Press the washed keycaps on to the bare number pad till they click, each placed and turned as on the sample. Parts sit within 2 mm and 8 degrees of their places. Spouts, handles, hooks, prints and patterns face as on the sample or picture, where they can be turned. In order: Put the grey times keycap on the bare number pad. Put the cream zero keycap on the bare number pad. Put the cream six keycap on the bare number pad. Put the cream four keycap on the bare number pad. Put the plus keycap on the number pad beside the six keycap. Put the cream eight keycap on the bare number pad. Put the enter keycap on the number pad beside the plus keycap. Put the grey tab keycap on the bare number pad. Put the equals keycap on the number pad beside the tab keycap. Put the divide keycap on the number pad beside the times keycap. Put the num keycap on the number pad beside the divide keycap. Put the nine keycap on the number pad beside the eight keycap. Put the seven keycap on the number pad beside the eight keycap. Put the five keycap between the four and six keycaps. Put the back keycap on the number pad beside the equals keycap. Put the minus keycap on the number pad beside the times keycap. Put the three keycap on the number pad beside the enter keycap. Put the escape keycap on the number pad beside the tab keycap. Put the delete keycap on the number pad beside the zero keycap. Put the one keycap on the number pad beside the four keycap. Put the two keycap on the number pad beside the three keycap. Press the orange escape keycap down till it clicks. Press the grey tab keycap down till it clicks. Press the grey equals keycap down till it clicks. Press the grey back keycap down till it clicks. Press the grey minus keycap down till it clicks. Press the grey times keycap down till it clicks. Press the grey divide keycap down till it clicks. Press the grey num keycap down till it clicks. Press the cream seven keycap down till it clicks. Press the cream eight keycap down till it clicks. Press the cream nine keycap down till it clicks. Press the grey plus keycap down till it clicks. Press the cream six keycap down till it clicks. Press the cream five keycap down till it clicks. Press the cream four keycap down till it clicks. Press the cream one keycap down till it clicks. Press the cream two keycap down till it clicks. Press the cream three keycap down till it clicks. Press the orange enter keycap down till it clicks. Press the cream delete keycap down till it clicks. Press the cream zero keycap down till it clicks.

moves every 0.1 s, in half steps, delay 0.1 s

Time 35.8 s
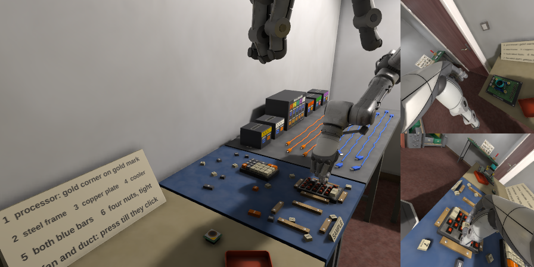C521 R599623452500600500434500425004t517536622i519565624m507547573r489544565e683543518 L530503322500600500595500532104t509510633i525388635m506387635r489387631e612468265

R504504499498522500500
R504506499498528500500
R504506499500526500500
R504510499502516500500
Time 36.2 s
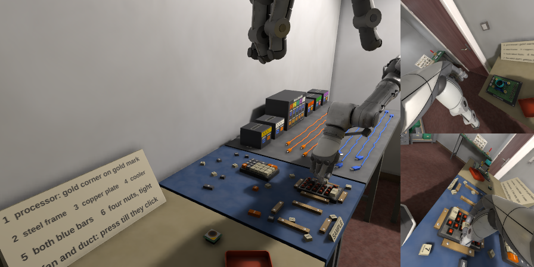C521 R599624452500600499425499434004t517536622i519565624m507547573r489544565e690548512 L530503322500600500595500532104t509510633i525388635m506387635r489387631e612468265

R502512500502506500500t500503500r500500499
R502508500t500501500i500499500
R502504500t500499500i500501500r500500501
Rr500500501
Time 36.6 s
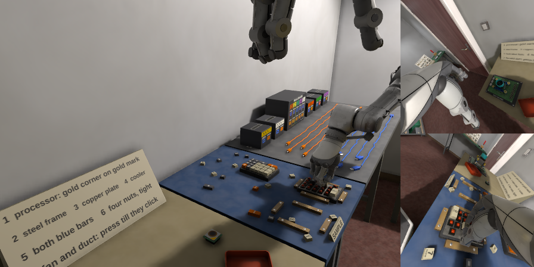C521 R599626453500600500420500440004t517536623i519565624m507547573r489544565e693553508 L530503322500600500595500532104t509510633i525388635m506387635r489387631e612468265

Rt500499500i500501500
Rt500499500i500501500
Rt500497500i500503500
hold
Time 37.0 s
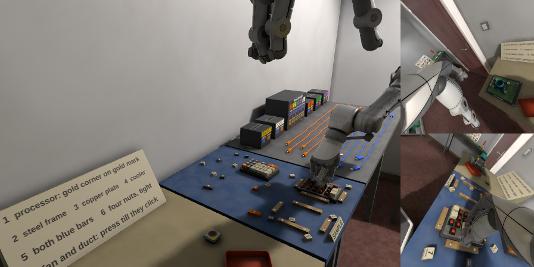C521 R600626453500600500420500439006t517535622i519567624m507547573r489544566e693553508 L531503322500600500595500532104t509510633i525388635m506387635r489387631e612468265

Rm500500503r500499502
R502496498i499501500r500499503
R502488498m500500503
R500478500m500500502
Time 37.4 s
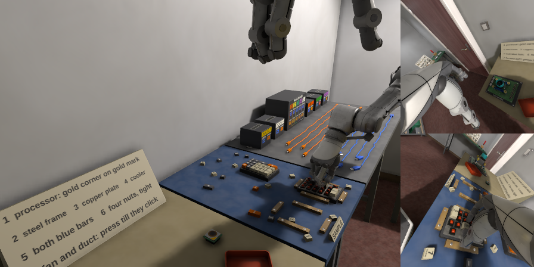C521 R600626452500600500420500439010t517532622i518569624m507547575r489543568e693553508 L530503322500600500595500532104t509510633i525388635m506387635r489387631e612468265

R493474504500502500500m500500503r500500502
R479478508m500500503r500500502
R455484518498502500500r500500502e457508517
R430488527500504500500m499500502e435510524
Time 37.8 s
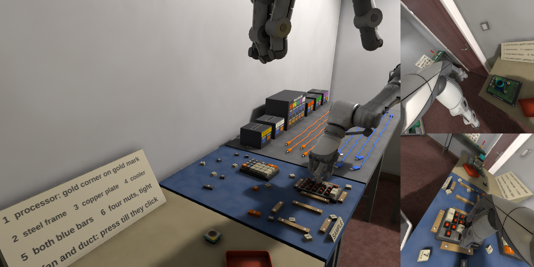C521 R597622453500600500420500440010t517532622i518570624m507547578r489543570e691551510 L531503322500600500595500532104t509510633i525388635m506387635r489387631e612468265

R411492535500504500500e416510528
R399494537500504500500e406504528
R394496540500504502500
R394494540500506502500
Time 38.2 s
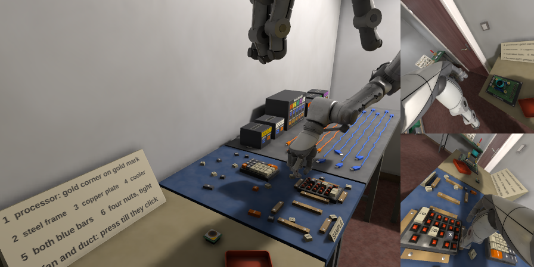C521 R580621460501600499418500442010t517532622i518570624m506547580r489543571e676553515 L530503322500600500595500532104t509510633i525388635m506387635r489387631e612468265

R396496540
R396496538500504502500
R394496540502504502500
R396496540502506502500
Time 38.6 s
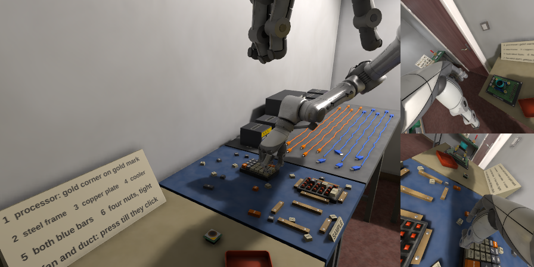C521 R557620468500600499417500445010t517532622i518570624m506547580r489543571e656552519 L530503322500600500595500532104t509510633i525388635m506387635r489387631e612468265

R396496540500506502500
R396496538
R396498538500504502500e407500483
R398498540502504500500e409504476
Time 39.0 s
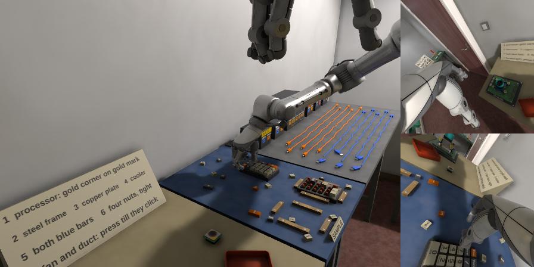C521 R535620477500600499415500447010t517532622i518570624m506547580r489543571e637550519 L530503322500600500595500532104t509510633i525388635m506387635r489387631e612468265

R407498536502506500500e417506472
R418498529500506502500
R441500522
R464500514
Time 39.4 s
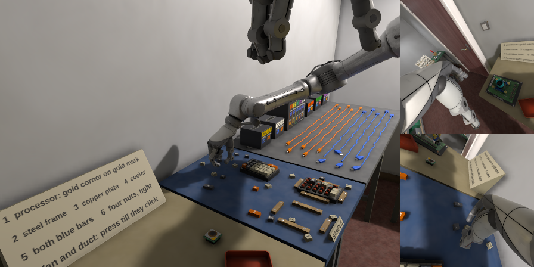C521 R515621484501600499413500450010t517532622i518570624m506547580r489543571e620550514 L530503322500600500595500532104t509510633i525388635m506387635r489387631e612468265

R485498507
hold
hold
hold
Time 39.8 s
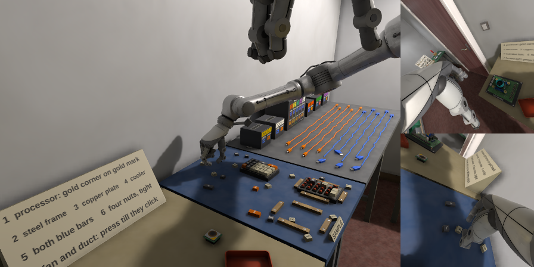C521 R510621487500600499413500451010t517532622i518570624m506547580r489543571e616550512 L530503322500600500595500532104t509510633i525388635m506387635r489387631e612468265

R501518496
R499538494502500500500
R499546494
R499538496
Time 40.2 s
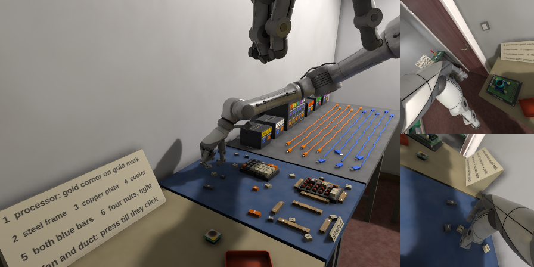C521 R509625486500600500413500451010t517532622i518570624m506547580r489543571e615552510 L531503322500600500595500532104t509510633i525388635m506387635r489387631e612468265

R502526498
R504514499
R504506499
hold
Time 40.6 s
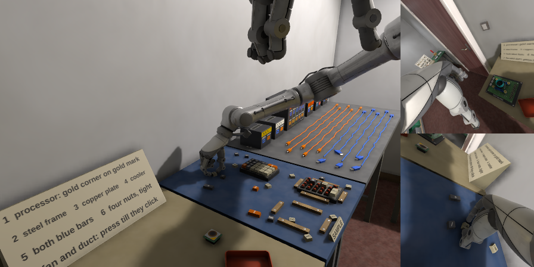C521 R509631486500600500413500451010t517532622i518570624m506547580r489543571e614555507 L530503322500600500595500532104t509510633i525388635m506387635r489387631e612468265

hold
Rt500502500i500498500
Rt501505500i501495500
Rt501505500i501495500
Rt501505500i501494500
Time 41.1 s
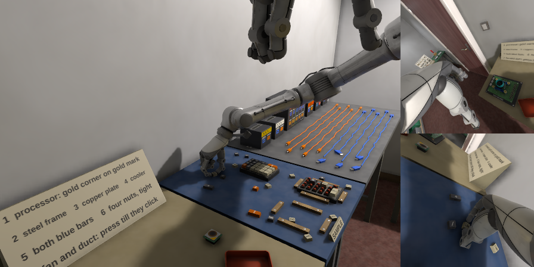C521 R509632486500600500413500451008t517534622i518569624m506547580r489543571e614555507 L530503322500600500595500532104t509510633i525388635m506387635r489387631e612468265

Rt500502500i500497500
Rt500503499i500497498m500500499
R504496499t500503498i500496497m500500497r500500497
R502488500t501505498i501495498m500500496
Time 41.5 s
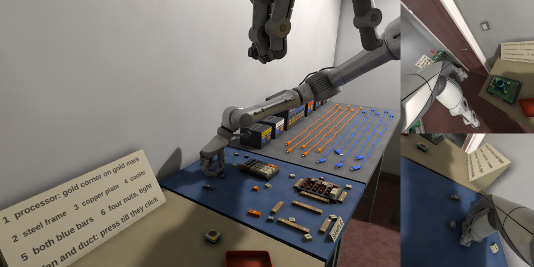C521 R509632486500600500413500451003t517537623i519565624m506546579r489543571e614555507 L530503322500600500595500532104t509510633i525388635m506387635r489387631e612468265

R504476497r500500497
R513462493500498502500m500500497r500500497
R526454486500496502500m500500497r500501497
R547454478500494500500
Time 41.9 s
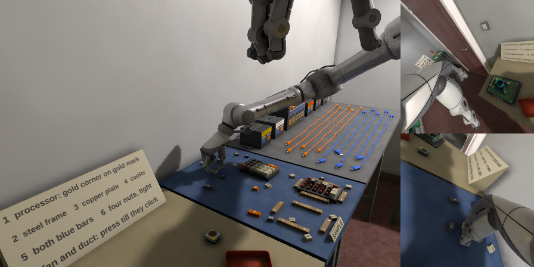C521 R510627485500600501413500450003t517537622i519565624m506547575r489543566e615554509 L530503322500600500595500532104t509510633i525388635m506387635r489387631e612468265

R568464465500490500500
R587476457500490500500
R598484451498490498500
R604492450498490498500m500501499
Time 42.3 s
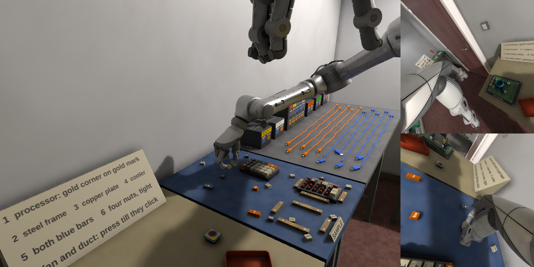C521 R525620478499600501416500445003t517537622i519565624m506547573r489544565e626550516 L531503322500600500595500532104t509510633i525388635m506387635r489387631e612468265

R604496450500490498500
R604500448500490498500
R604500448498490500500
R604500448498488500500
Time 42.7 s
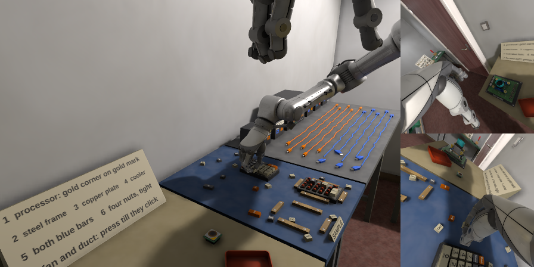C521 R546620468500600501421500439003t517537622i519565624m506548572r489544565e641550519 L530503322500600500595500532104t509510633i525388635m506387635r489387631e612468265

R604500448500488498500
R604500448500490498500
R604502450500490498500e573514487
R602504450500490498500e572514483
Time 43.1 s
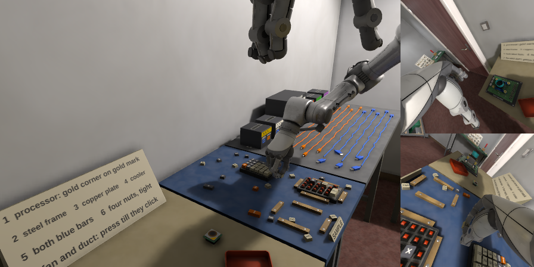C521 R567620457499600501425500434003t517537622i519565624m506548572r489544565e656551519 L530503322500600500595500532104t509510633i525388635m506387635r489387631e612468265

R600506451500490500500
R591506455500490500500
R581508459500490498500
R561508469500490498500
